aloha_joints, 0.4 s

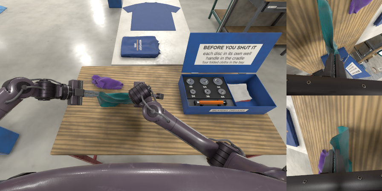R joints 21 12 -56 103 21 -84 -54, 508 25 184, 55 5 -84, -84 1 -55, 2. L joints 10 64 -20 100 -54 12 -1, 498 240 204, 35 -69 -63, 87 -2 50, 2. Torso joints 910. Base. Head 0 56. Camera 126 3 749, 56 0 -83, 0 -100 0
[0.179, 1.109, -0.342, 1.749, -0.939, 0.212, -0.024, 0.02, 0.365, 0.202, -0.972, 1.800, 0.366, -1.461, -0.941, 0.02, 0.910, 0.000, 0.000, 0.000, -0.001, 0.979]

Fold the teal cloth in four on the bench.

[0.111, 1.175, -0.399, 1.852, -0.888, 0.115, -0.214, 0.02, 0.284, 0.187, -0.948, 1.807, 0.345, -1.516, -0.954, 0.03, 0.910, 0.000, 0.000, 0.000, -0.001, 0.979]
